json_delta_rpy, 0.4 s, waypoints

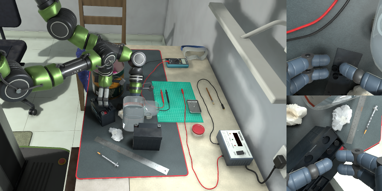R 439 52 93, -1 -49 -87, -3 -87 49, 5, tips 0 -12 129, 12 11 131, -12 11 130. L 571 151 5, 0 0 -100, 1 -100 0, 14, tips 0 16 130, 12 -15 130, -12 -15 131. Base. Camera 555 -709 862, 5 74 -67, 100 0 7

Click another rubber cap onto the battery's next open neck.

{"right": {"position": {"x": 0.3, "y": 0.5, "z": -0.8}, "rotation": {"roll": -0.1, "pitch": 0.0, "yaw": 0.0}, "grip": 0.05, "thumb": {"thumb_x": 0.0, "thumb_y": -1.5, "thumb_z": 1.6}, "index": {"index_x": 0.0, "index_y": 0.1, "index_z": -0.1}, "middle": {"middle_x": 0.0, "middle_y": 0.1, "middle_z": -0.1}}, "left": {"position": {"x": -0.7, "y": 0.1, "z": -0.4}, "thumb": {"thumb_x": 0.0, "thumb_y": 0.5, "thumb_z": 0.0}, "index": {"index_x": 0.0, "index_y": -0.2, "index_z": 0.1}, "middle": {"middle_x": 0.0, "middle_y": -0.8, "middle_z": -0.1}}, "base": {"forward": 0.5, "left": 0.0, "turn_left": -0.1}}
